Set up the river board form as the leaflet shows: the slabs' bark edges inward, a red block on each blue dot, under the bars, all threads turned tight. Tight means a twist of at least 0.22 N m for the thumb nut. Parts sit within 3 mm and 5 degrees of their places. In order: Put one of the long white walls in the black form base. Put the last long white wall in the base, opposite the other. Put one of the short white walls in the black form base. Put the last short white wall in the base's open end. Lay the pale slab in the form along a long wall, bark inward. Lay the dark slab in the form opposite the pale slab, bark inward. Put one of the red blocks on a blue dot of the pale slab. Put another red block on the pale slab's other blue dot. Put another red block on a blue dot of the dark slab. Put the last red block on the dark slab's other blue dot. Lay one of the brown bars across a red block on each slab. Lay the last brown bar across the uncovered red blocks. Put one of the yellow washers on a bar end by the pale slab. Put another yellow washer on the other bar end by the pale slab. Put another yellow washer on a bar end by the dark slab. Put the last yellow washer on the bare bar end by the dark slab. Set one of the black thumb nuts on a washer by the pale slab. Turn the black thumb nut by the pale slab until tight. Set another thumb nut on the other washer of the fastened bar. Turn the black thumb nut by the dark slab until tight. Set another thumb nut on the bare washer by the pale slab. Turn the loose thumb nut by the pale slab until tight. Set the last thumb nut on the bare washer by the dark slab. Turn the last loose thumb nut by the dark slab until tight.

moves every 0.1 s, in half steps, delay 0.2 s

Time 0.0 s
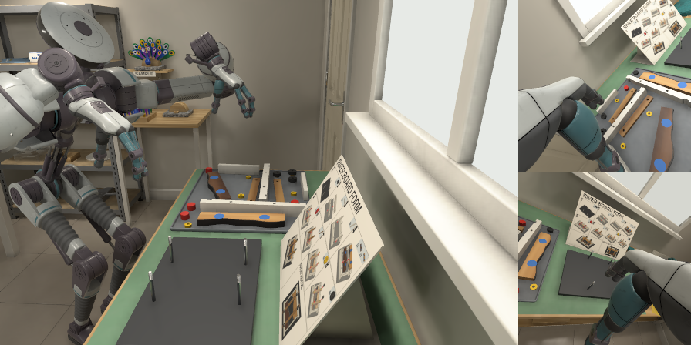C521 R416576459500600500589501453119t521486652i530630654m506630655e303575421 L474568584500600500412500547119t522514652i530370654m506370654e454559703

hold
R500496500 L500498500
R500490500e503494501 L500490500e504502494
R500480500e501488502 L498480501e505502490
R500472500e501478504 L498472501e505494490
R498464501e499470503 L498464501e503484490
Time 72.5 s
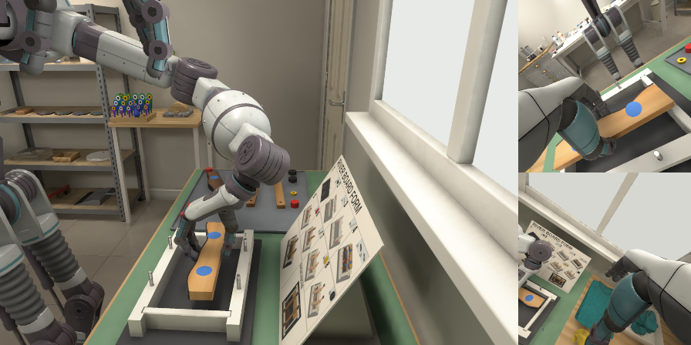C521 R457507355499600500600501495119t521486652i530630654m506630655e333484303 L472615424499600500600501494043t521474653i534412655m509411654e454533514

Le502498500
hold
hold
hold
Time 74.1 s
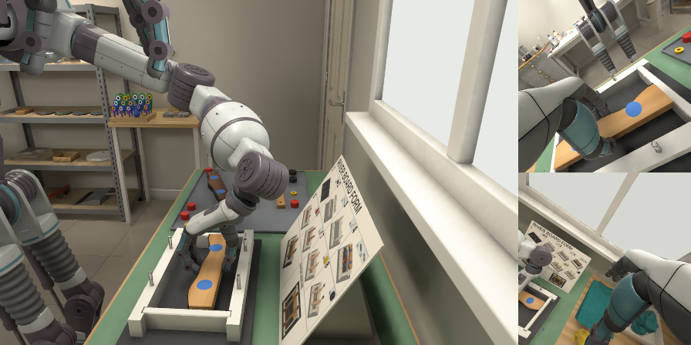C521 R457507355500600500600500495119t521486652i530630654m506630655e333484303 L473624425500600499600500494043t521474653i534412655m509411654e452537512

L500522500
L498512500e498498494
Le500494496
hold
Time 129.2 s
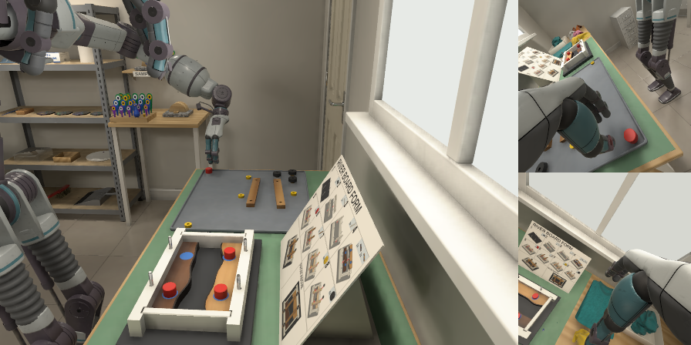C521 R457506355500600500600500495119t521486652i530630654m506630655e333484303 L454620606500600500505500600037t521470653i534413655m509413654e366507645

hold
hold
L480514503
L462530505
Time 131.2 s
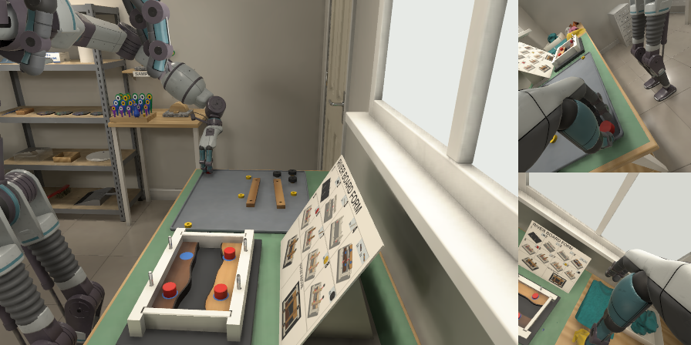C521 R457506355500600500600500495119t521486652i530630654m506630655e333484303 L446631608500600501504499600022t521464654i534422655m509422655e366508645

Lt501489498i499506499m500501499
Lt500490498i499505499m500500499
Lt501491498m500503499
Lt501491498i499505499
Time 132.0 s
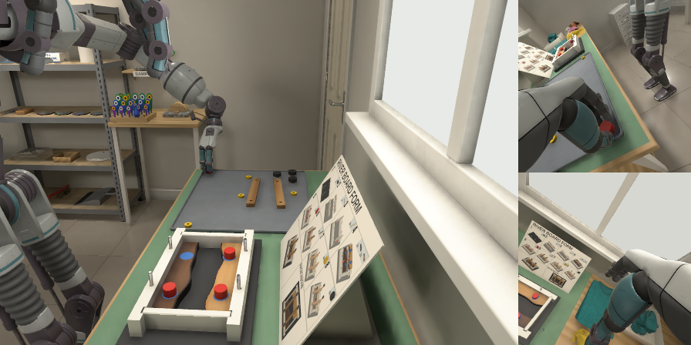C521 R457506355500600500600500495119t521486652i530630654m506630655e333484303 L446631608500600501504499600019t521462653i533422655m509422654e365508645

L500470494t502489498m500504499
L502466472i499506499
L502470444t501489497
L504476418500502500500t501488497i499507498
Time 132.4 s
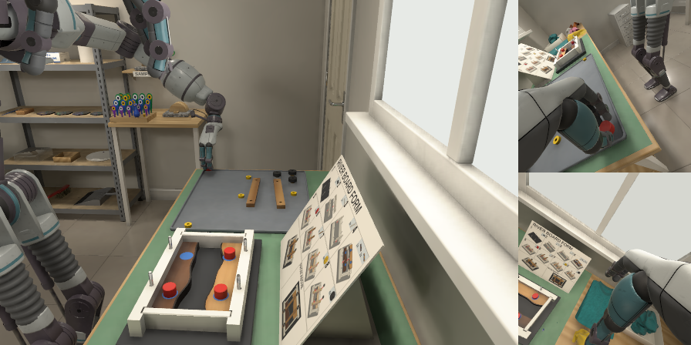C521 R457506355500600500600500495119t521486652i530630654m506630655e333484303 L447626604500600501504499600019t521462653i534422655m509422654e364506646

L505480402m500505498
L506482394i499508498
L506482392
L504484392t502488497
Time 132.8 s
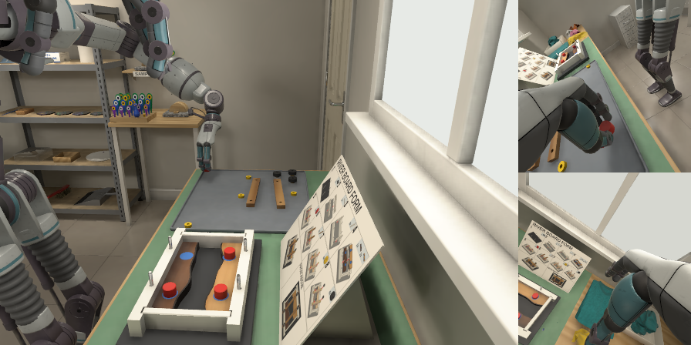C521 R457507355499600500600501495119t521486652i530630654m506630655e333484303 L448621584500600501505499600019t521462653i534422655m509422654e366507645

L506486392t502487497
L506486392e537522487
L506486392t502487496e541522485
L506486392e543528481
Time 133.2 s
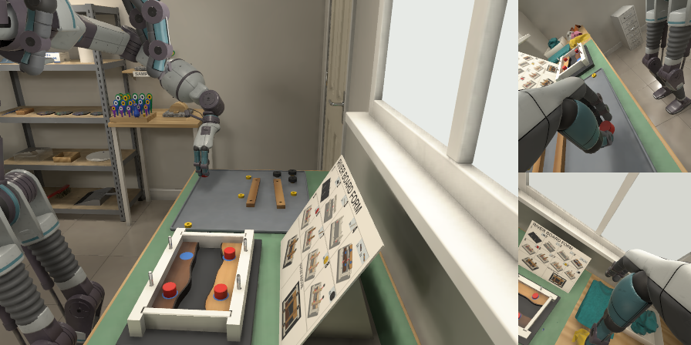C521 R457506355500600500600500495119t521486652i530630654m506630655e333484303 L449618561500600501505499600019t521462653i534422655m509422654e372512643

L504490392498502500500e546534479
L506488392e550534475
L506490392
L506490392
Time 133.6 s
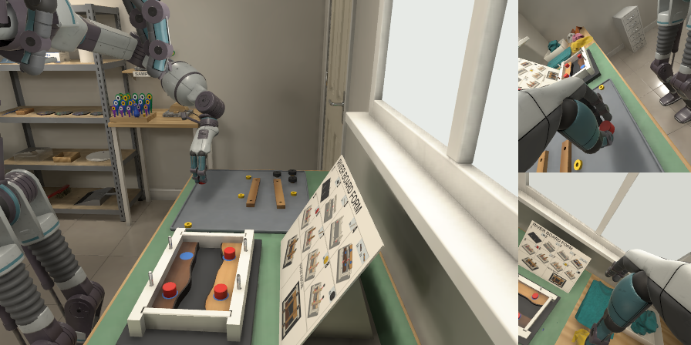C521 R457507355499600500600501495119t521486652i530630654m506630655e333484303 L450616540500600501506499600019t521462653i534422655m509422654e382518639

L504492392
L504490392
L506490390e566536453
L506492390e568536447
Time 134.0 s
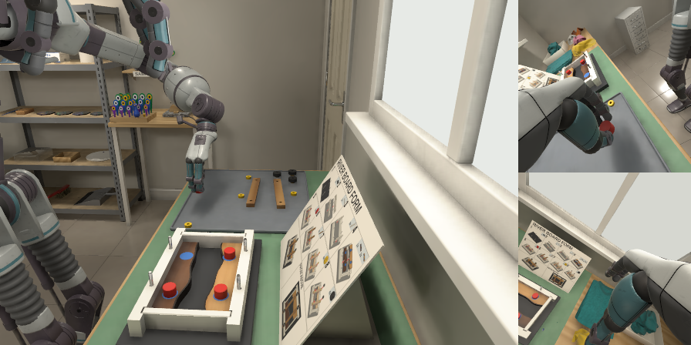C521 R457506355499600500600501495119t521486652i530630654m506630655e333484303 L451614514500600501506499600019t521462653i534422655m509422654e394527631

L506494390e566538443
L504496392e565538438
L506496392
L506494392
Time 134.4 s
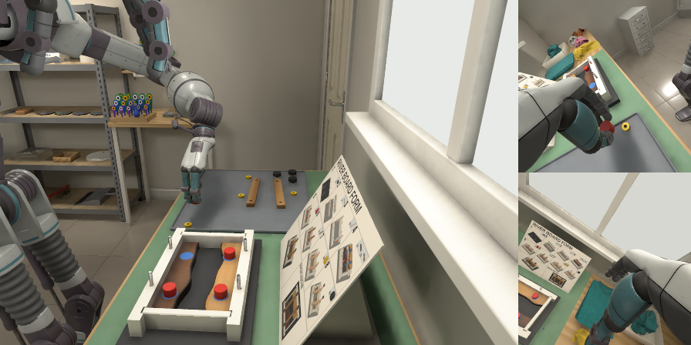C521 R457507355499600500600501495119t521486652i530630654m506630655e333484303 L452613494500600501506499600019t521462653i534422655m509422654e409535618

L506494392498502500500
L504496390i499509497
L506498392
L505500398e550524417
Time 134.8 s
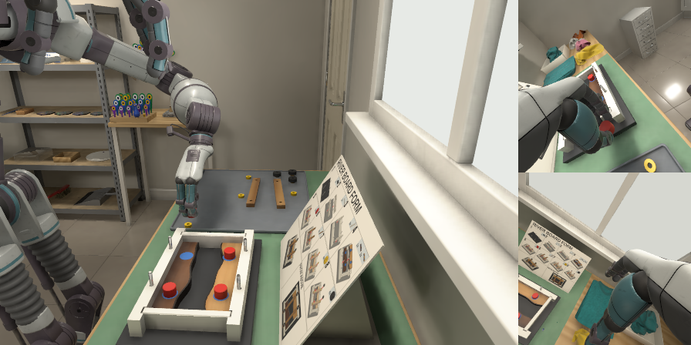C521 R457506355499600500600501495119t521486652i530630654m506630655e333484303 L453612471499600500507500600019t521462653i534423655m509422654e422543602

L505502406
L504506418
L501512434
L501514452
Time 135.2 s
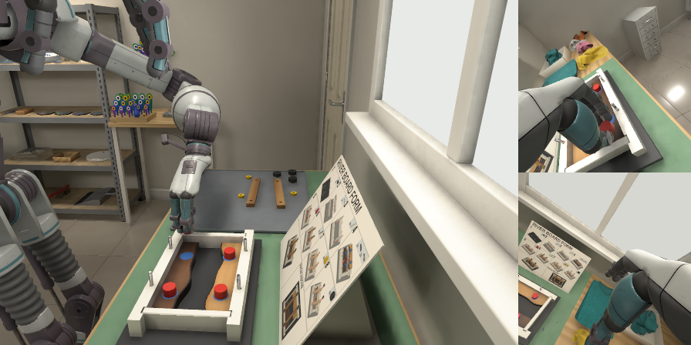C521 R457507355499600500600501495119t521486652i530630654m506630655e333484303 L454613451499600500507500600019t521462653i534423655m509422654e431549585

L502512466
L501508482
hold
hold
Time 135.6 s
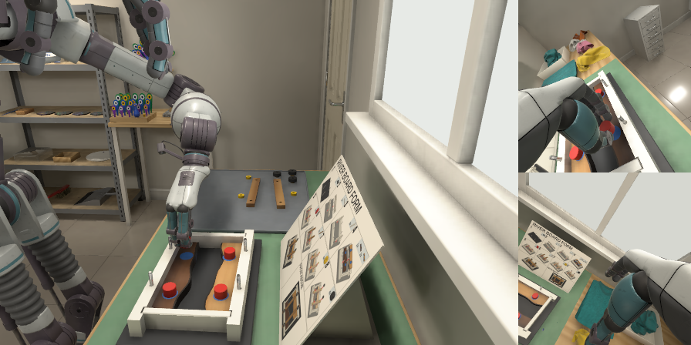C521 R457506355500600500600500495119t521486652i530630654m506630655e333484303 L455615442500600500507500600019t521462653i534423655m509422654e434552578

hold
L500506502
L500512502
L500516502
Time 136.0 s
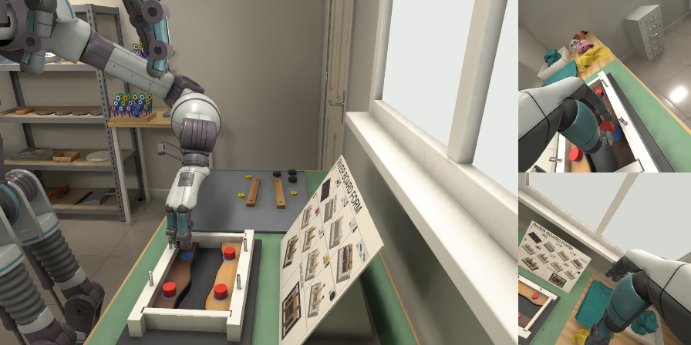C521 R457506355500600500600500495119t521486652i530630654m506630655e333484303 L455616443500600500507500600019t521462653i534423655m509422654e433552578

L500518500
L500520500
L500520500
L500516500
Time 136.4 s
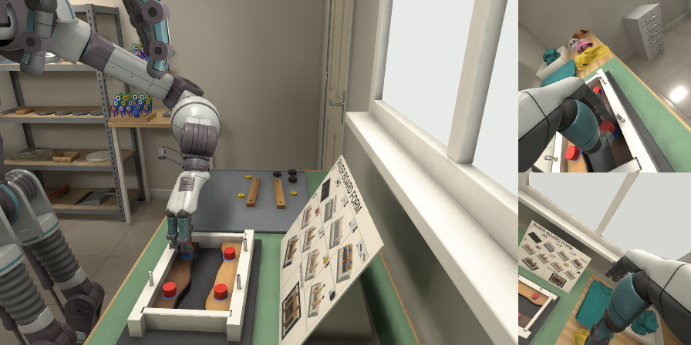C521 R457506355500600500600500495119t521486652i530630654m506630655e333484303 L455620443500600500507500600019t521462653i534423655m509422654e432554578

L500512500
hold
Lt503487497i498509497
hold
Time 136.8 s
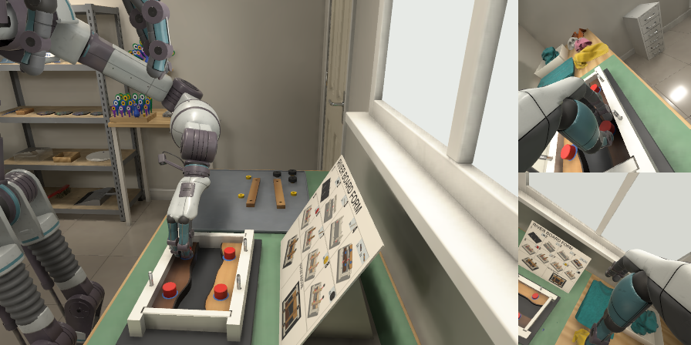C521 R457506355500600500600500495119t521486652i530630654m506630655e333484303 L455622443500600500507500600019t521462653i534423655m509422654e432555577

hold
Lt501493499i499504499m500502499
Lt499500500i501500500m500499500
Li500499500
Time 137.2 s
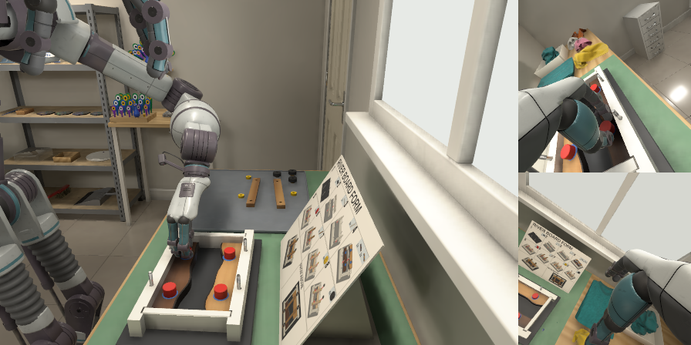C521 R457506355500600500600500495119t521486652i530630654m506630655e333484303 L455622443500600500507500600020t521463653i534423655m509423654e432555577

Lt500500499i500499500m500499500
Lt500500499i500499500m500499500
Lt500501500i500499500m500499500
Lt501503500i500497500m500497500
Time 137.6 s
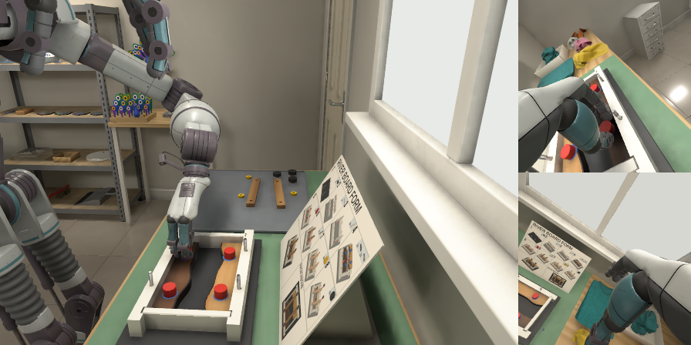C521 R457506355500600500600500495119t521486652i530630654m506630655e333484303 L455622443500600500507500600022t521464653i535421655m509421654e432555577

Lm500497500
Li500497500m500498500
Li499499500
hold
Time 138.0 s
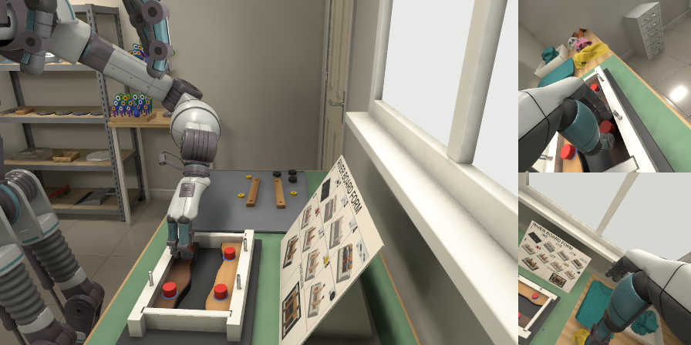C521 R457506355500600500600500495119t521486652i530630654m506630655e333484303 L455622443500600500507500600028t522466653i534418655m509418654e432555577

hold
L500480500
L504460506500498500500t500502500i500498500m500498500
L512458533500488500500t500506500i500494500m500494500e497474536
L520472562500476500500t500507500i500494500m500493500
L528484584500468500500
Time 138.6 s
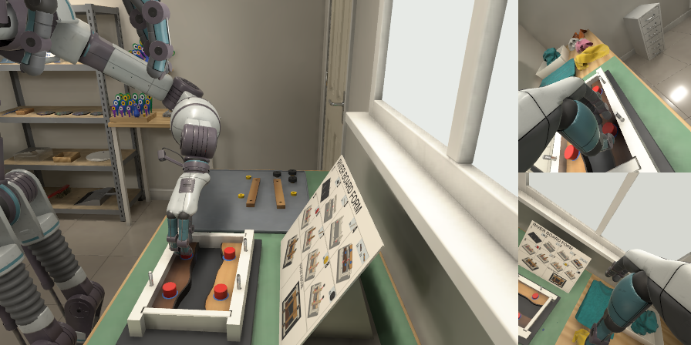C521 R457506355500600500600500495119t521486652i530630654m506630655e333484303 L455617444500600500505500600031t522467653i534417655m509417654e432552581

L531490594500464500500i500498500
L535494597500462500500
L533496595500462500500
L533500595502462500500
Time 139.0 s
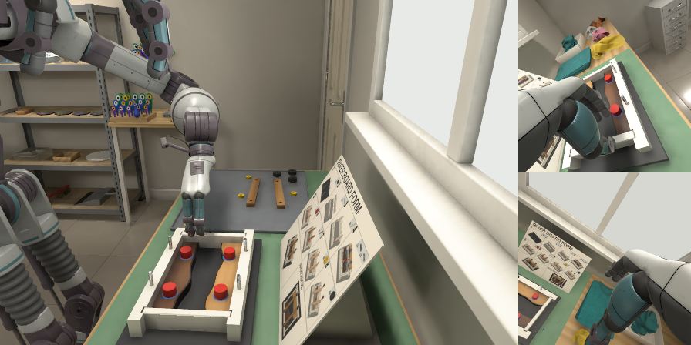C521 R457506355500600500600500495119t521486652i530630654m506630655e333484303 L462613465500600500478500598042t521473653i534411655m509410654e422548597

L533502595502462500500e449480563
L533502595500462500500e450478561
L533502595500464498500
L531508596500464500500
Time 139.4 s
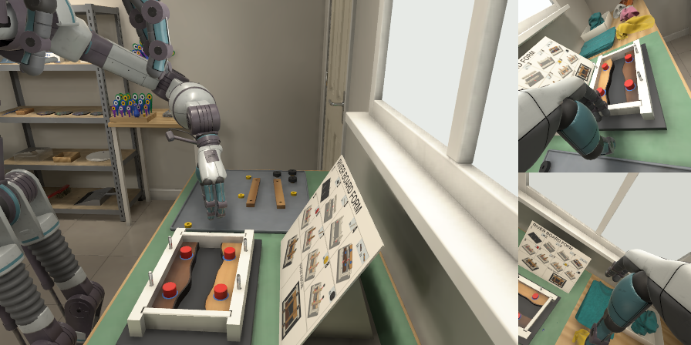C521 R457506355500600501600500495119t521486652i530630654m506630655e333484303 L470613485500600500451500587043t521474653i534411655m509410654e411545611

L533506595500462500500
L533506595502462500500
L533508595502462498500
L535508595502462498500
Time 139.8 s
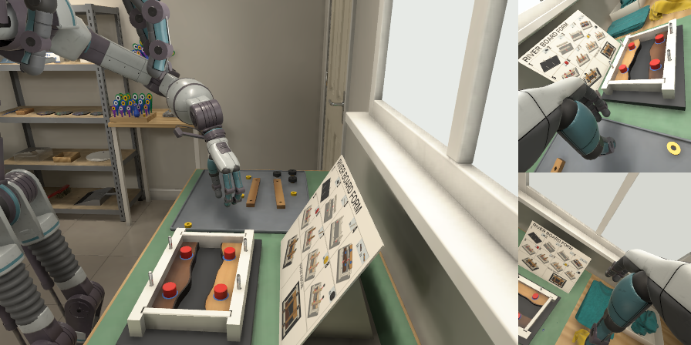C521 R457506355500600500600500495119t521486652i530630654m506630655e333484303 L476614502499600499432500573043t521474653i534411655m509410654e400541621

L533512597500462498500e462480531
L533512597500464498500
L533514595502464500500
L533514593502462500500
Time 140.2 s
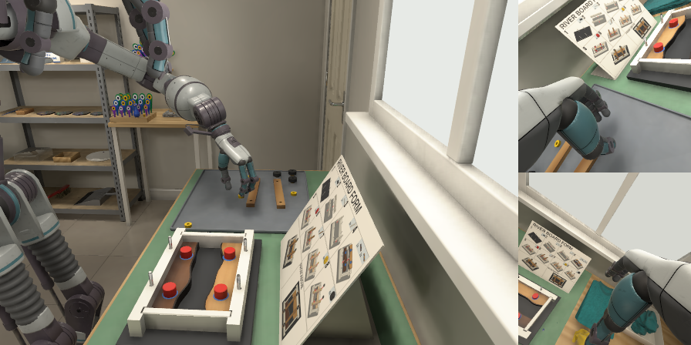C521 R457506355500600500600500495119t521486652i530630654m506630655e333484303 L483616523500600500414500552043t521474653i534411655m509410654e392538628

L531516592500462500500
L530514586500466498500
L527516578502470498500
L522514564502474500500
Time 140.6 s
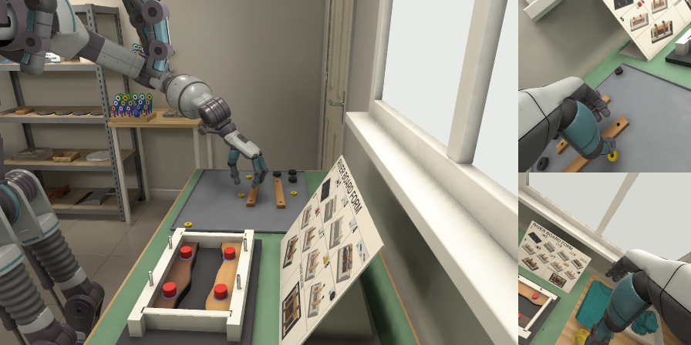C521 R457506355500600500600500495119t521486652i530630654m506630655e333484303 L491619545500600499403500524043t521474653i534411655m509410654e386536631

L517514547502480500500
L510508525
L503504508
hold
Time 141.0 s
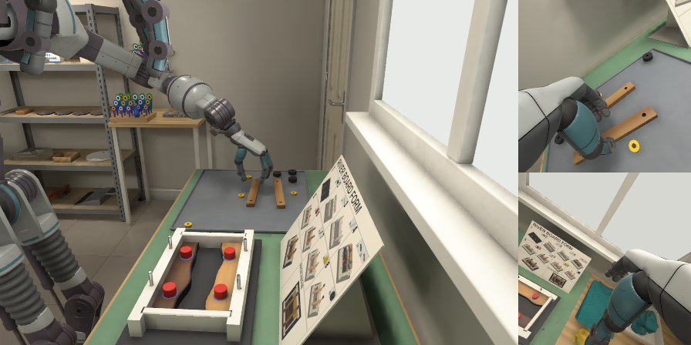C521 R457506355500600500600500495119t521486652i530630654m506630655e333484303 L494622555500600500400500510043t521474653i534411655m509410654e384536632

hold
hold
hold
L500518500500498500500e504502498
L498536500
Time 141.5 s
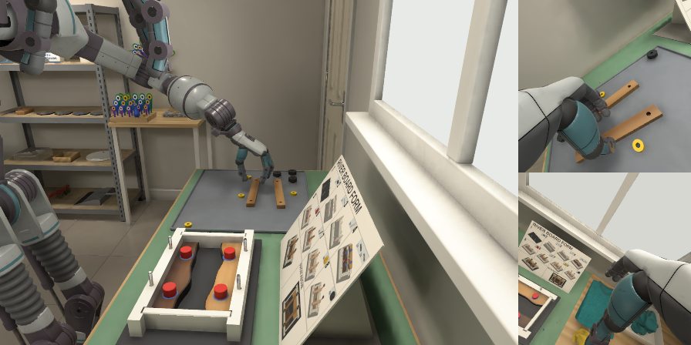C521 R457506355500600500600500495119t521486652i530630654m506630655e333484303 L494622555500600501400500510043t521474653i534411655m509410654e384536632

L498542500
L500536500
L500530500
L500522500
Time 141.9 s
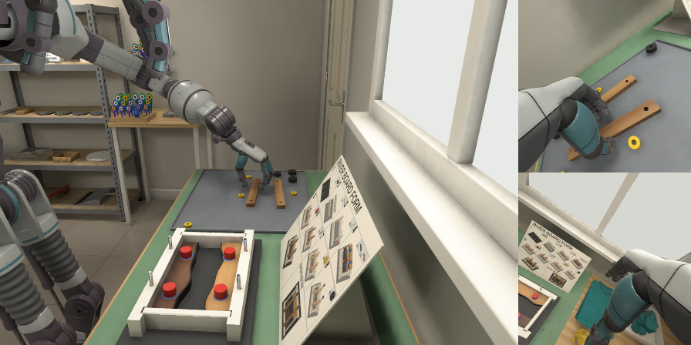C521 R457506355500600500600500495119t521486652i530630654m506630655e333484303 L494630555500600501400500509043t521474653i534411655m509410654e385539630

L500510500
L500504500
hold
Lt500499500i500502500m500501500
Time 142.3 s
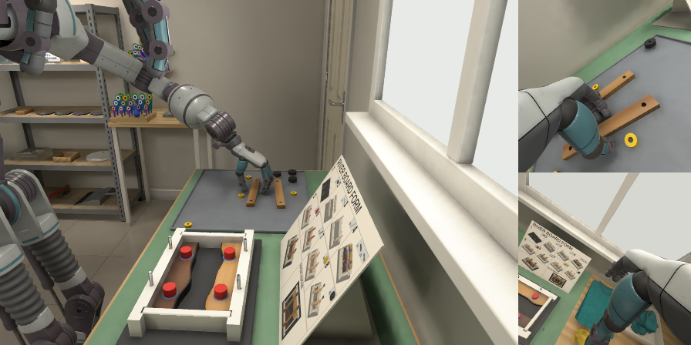C521 R457506355500600500600500495119t521486652i530630654m506630655e333484303 L494633555500600501400500509043t521474653i534411655m509410654e385541629

Lt500496500i500506500m500505500
hold
Lt500496500i500506500m500505500
Lt500497500i500506499m500505500
Lt500497500i500506499m500505500
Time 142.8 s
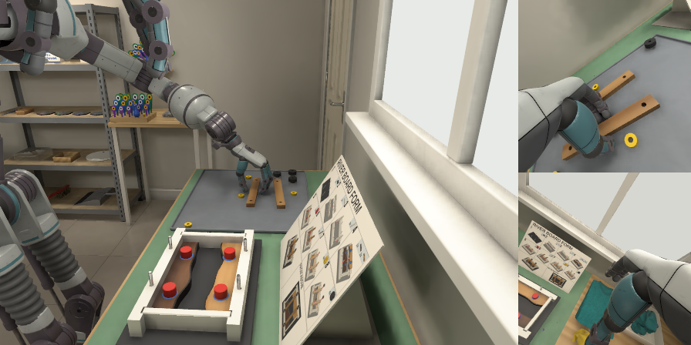C521 R457506355500600500600500495119t521486652i530630654m506630655e333484303 L494633555500600501400500509033t522470653i534417655m509415654e385541629

Lt500497500i500505500m500505500
Lt500497500i500501500m500505500
Lt500502500i500498500m500505500
Lt500496499i499503499m500502499
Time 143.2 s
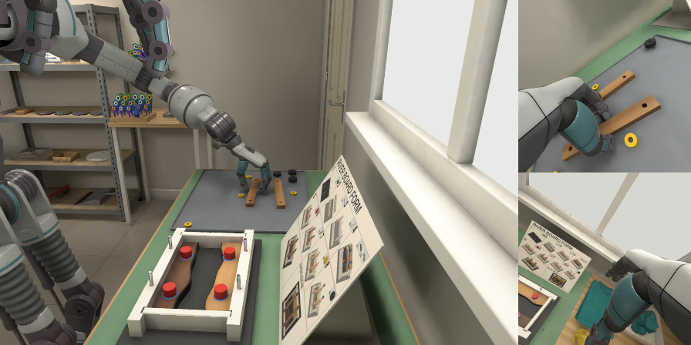C521 R457506355500600500600500495119t521486652i530630654m506630655e333484303 L494633555500600501400500509026t522468653i534422655m509421654e385541629

Lt501486497i499508498m499505497
Lt502476494i498512497m499509496
Lt502474493i499512497m499510496
Li498513496m499511495
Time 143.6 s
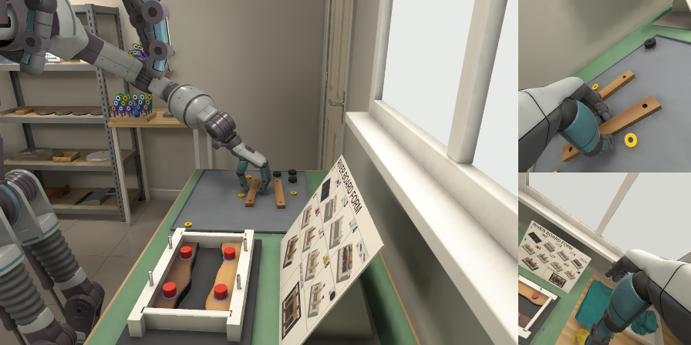C521 R457507355500600500600500495119t521486652i530630654m506630655e333484303 L494633555500600501400500509023t522467653i533423654m509423654e385541629

Lm499512495
hold
hold
L497490486500504500500
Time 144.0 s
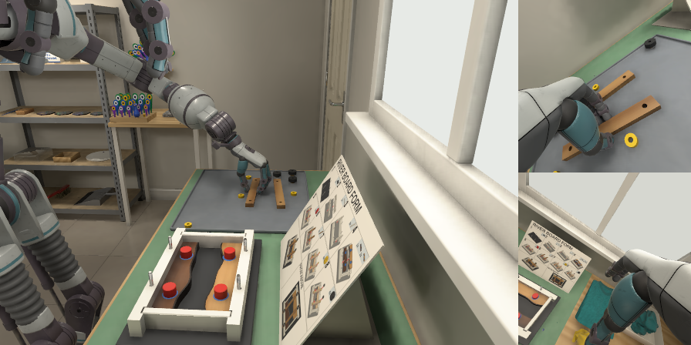C521 R457506355500600500600500495119t521486652i530630654m506630655e333484303 L494633555500600500400500509022t521465653i533423654m508423654e385541629

L494478470500508500500
L492470449500514500500
L489468433500520500500
L484466413500526500500
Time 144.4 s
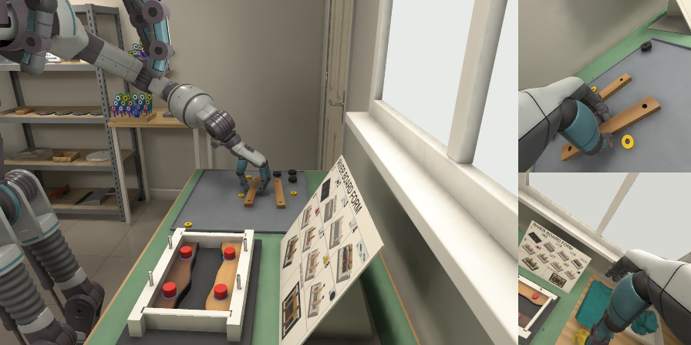C521 R457506355500600500600500495119t521486652i530630654m506630655e333484303 L493629549500600500401500515022t521465653i533423654m508423654e386541629

L481466398500530502500e533504482
L480466392500532502500e540506477
L481466394498532500500e540508473
L480470392498532500500e542512469
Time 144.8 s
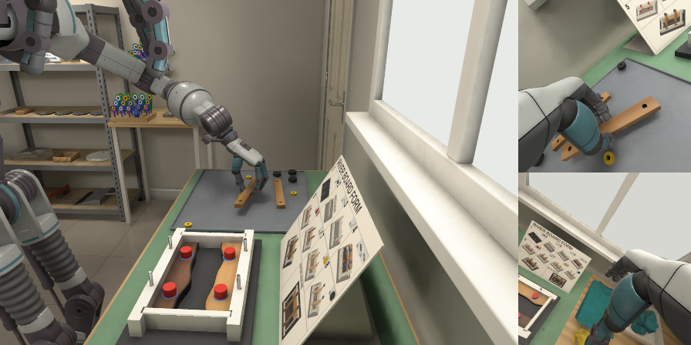C521 R457506355500600500600500495119t521486652i530630654m506630655e333484303 L489622529500600501406500535022t521465653i533423654m508423654e393542625

L482468392498532500500e549512465
L480470390500532502500
L480470392500532502500
L482470390498532500500
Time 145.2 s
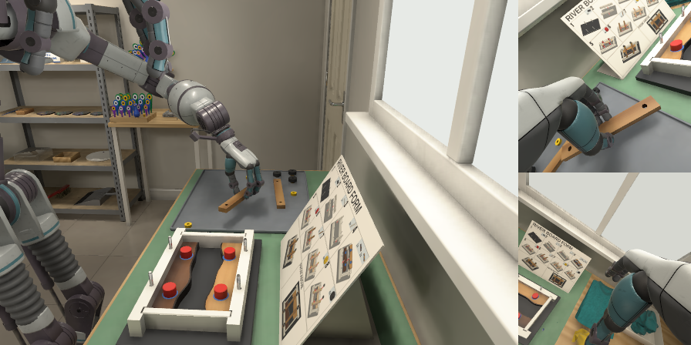C521 R457507355499600500600501495119t521486652i530630654m506630655e333484303 L485615506500600500417500556022t521465653i533423654m508423654e403545618

L480472392498532500500
L480474392498532502500e558506444
L480474390498532502500e563502438
L482474390500532500500
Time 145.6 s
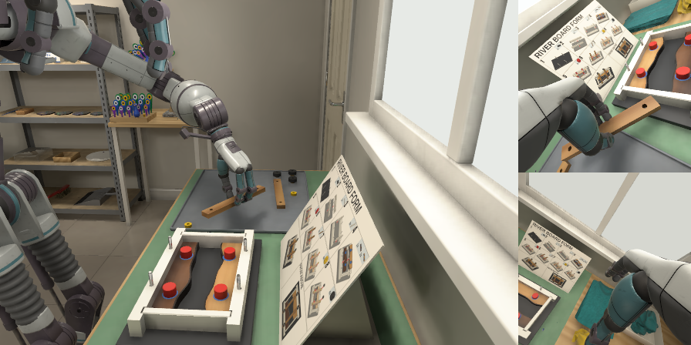C521 R457506355499600500600501495119t521486652i530630654m506630655e333484303 L481610483500600500433500574022t521465653i533423654m508423654e414548607

L478476390500532500500
L480476390498532500500
L480480390498534500500
L480490388498534500500e556500414
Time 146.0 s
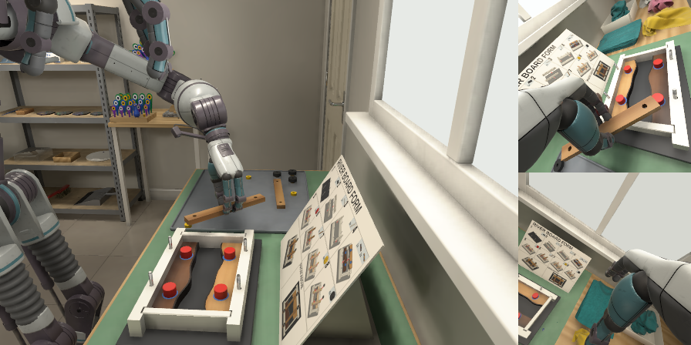C521 R457507355499600500600501495119t521486652i530630654m506630655e333484303 L477605463500600500450500586022t521465653i533423654m508423654e427549591

L480498388498532500500e553500410
L480504388500532502500
L480504388500532500500
L480504392498532500500
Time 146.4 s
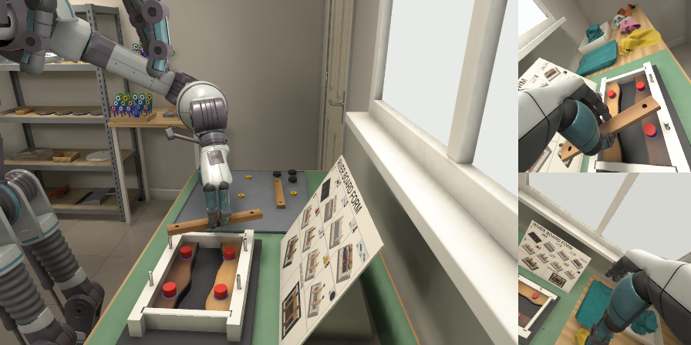C521 R457507355499600500600501495119t521486652i530630654m506630655e333484303 L472604436500600500475500597022t521465653i533423654m508423654e438549572

L479508400498530500500
L482508415498526500500
L487506429498520500500
L492506449498514500500
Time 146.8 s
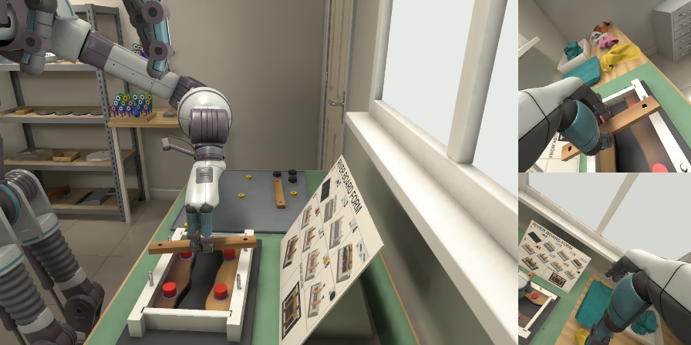C521 R457507355499600500600501495119t521486652i530630654m506630655e333484303 L468605417500600500495500600022t521465653i533423654m508423654e444550551

L492508467498510500500e506496466
L495506482500506500500e505496482
L499502492
Lt502475492i499514496m500511496
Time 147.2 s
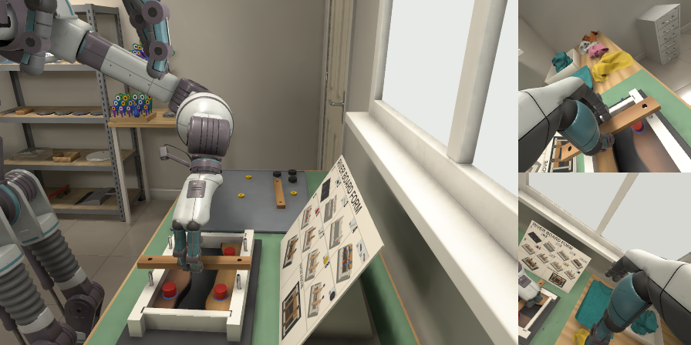C521 R457506355500600500600500495119t521486652i530630654m506630655e333484303 L466607407500600499505501600022t521465653i533423654m508423654e446550543

L500498498498500500500
hold
L500502500
hold
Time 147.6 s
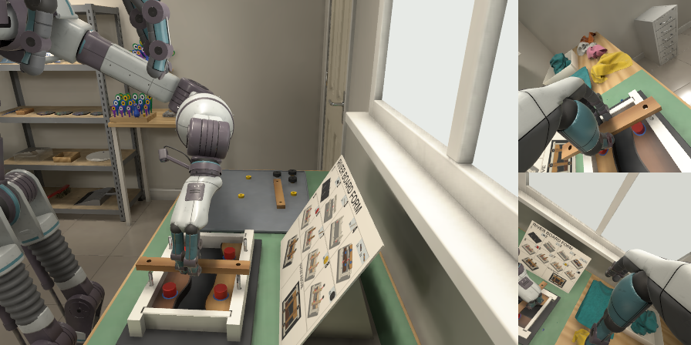C521 R457506355500600500600500495119t521486652i530630654m506630655e333484303 L466607406499600499506501600022t521465653i534423655m509422655e446550543

L500502504
L500504504500498502500
L500510504
L500514502
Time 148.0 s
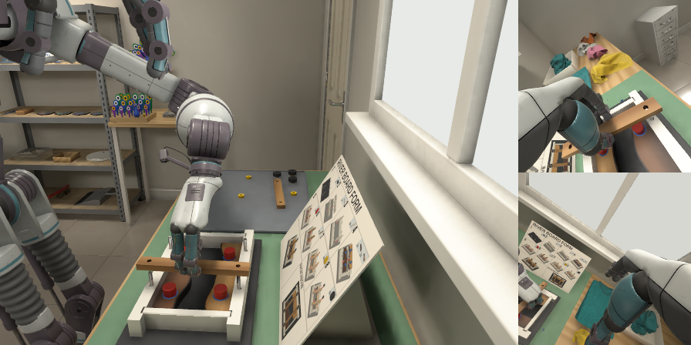C521 R457506355500600500600500495119t521486652i530630654m506630655e333484303 L466607407499600499506501600022t521465653i534424655m509422655e446551543

L500512498
L502510496
L502510498t504475492
L500510500
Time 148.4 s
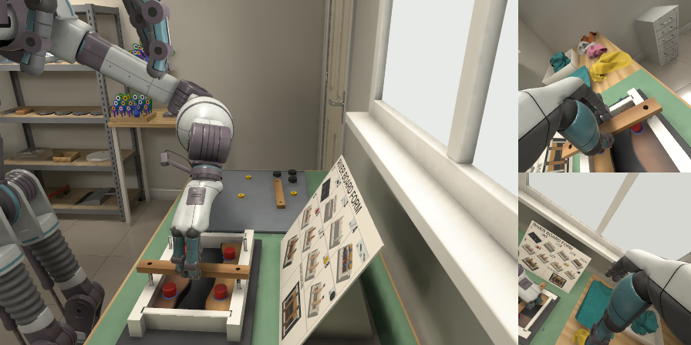C521 R457506355500600500600500495119t521486652i530630654m506630655e333484303 L467610407499600499505501600022t521465653i534423655m509422655e445552543

hold
hold
L500510502502500500500
hold
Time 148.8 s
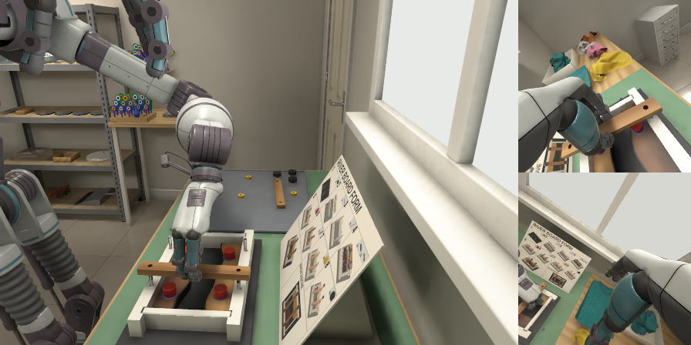C521 R456506355500600500600500495119t521486652i530630654m506630655e333484303 L467610406499600498505502600022t521465653i534424655m509422654e445552543

L500508502
L500502502500496500500
L500498504498494502500
L500500504
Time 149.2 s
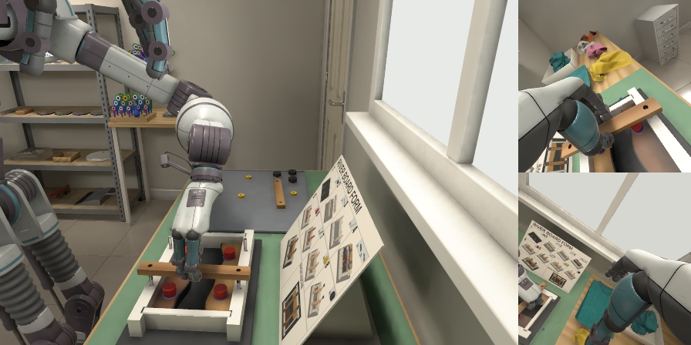C521 R457507355499600500600501495119t521486652i530630654m506630655e333484303 L466610407499600499503501600022t521465653i534423655m509422655e445552543

L500502502
L500506500
L500508500
L500508500
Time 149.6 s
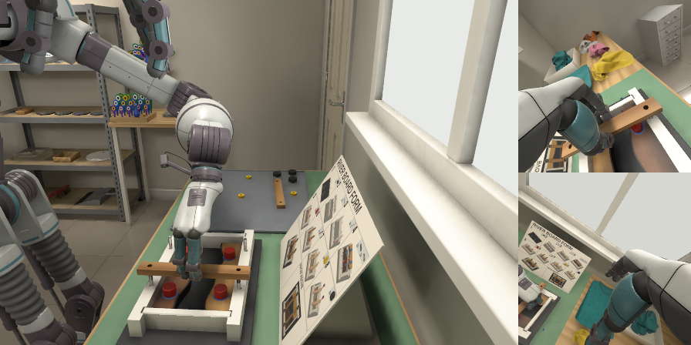C521 R457506355500600500600500495119t521486652i530630654m506630655e333484303 L466611407498600498502502600022t521465653i534423655m509422655e444553544

L500508500t505476493i497514495
hold
hold
L500500500500498498500
